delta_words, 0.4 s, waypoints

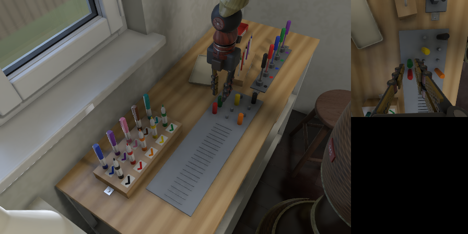R 115 680 695, 1 100 0, 83 -1 -55, 27. Camera 755, -4 76 65, 100 6 0

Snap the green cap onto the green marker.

R down 28 near 1 tipaway 0
